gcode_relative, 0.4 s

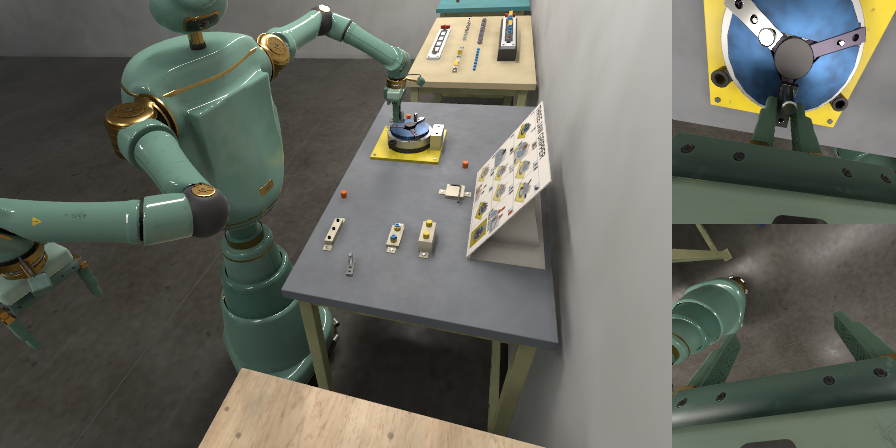R 162 -579 274, 0 0 -100, 0 -100 0, 110. L 287 618 113, 0 0 -100, 18 -98 0, 18. Base. Camera 844 -730 805, -43 65 -63, 87 48 -10

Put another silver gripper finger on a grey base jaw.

T2 G91 G1 X-1.1 Y0.8 Z-6.8 A-0.2 B-0.4 C0.5 S0.0
